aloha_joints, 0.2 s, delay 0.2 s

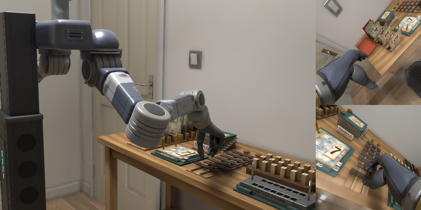R joints 89 67 -98 113 54 -56 26, 439 -309 57, -1 7 -100, 100 6 -1, 29, tips 15 25 124, 24 69 126, 6 69 125, -10 40 66, -21 39 60. L joints 88 79 -46 131 98 -103 27, 306 276 259, -12 0 -99, -96 24 12, 96, tips 15 12 123, 21 -106 124, 4 -106 125, -13 -107 122, -28 -104 102. Torso joints 568. Base. Camera -396 -1170 443, 57 80 -18, 81 -58 2
[1.531, 1.384, -0.800, 2.280, 1.713, -1.790, 0.474, 1.00, 0.015, 0.012, 0.123, 0.021, -0.106, 0.124, 0.004, -0.106, 0.125, -0.013, -0.107, 0.122, -0.028, -0.104, 0.102, 1.559, 1.172, -1.715, 1.969, 0.950, -0.986, 0.456, 0.30, 0.015, 0.025, 0.124, 0.024, 0.069, 0.126, 0.006, 0.069, 0.125, -0.010, 0.040, 0.066, -0.021, 0.039, 0.060, 0.568, 0.000, 0.000, 0.000]

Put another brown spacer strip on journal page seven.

[1.531, 1.384, -0.800, 2.280, 1.712, -1.790, 0.474, 1.00, 0.015, 0.012, 0.123, 0.021, -0.106, 0.124, 0.004, -0.106, 0.125, -0.013, -0.107, 0.122, -0.028, -0.104, 0.102, 1.586, 1.131, -1.780, 1.991, 0.798, -0.955, 0.477, 0.30, 0.015, 0.026, 0.124, 0.024, 0.068, 0.125, 0.006, 0.069, 0.125, -0.010, 0.039, 0.066, -0.021, 0.039, 0.060, 0.569, 0.000, 0.000, 0.000]
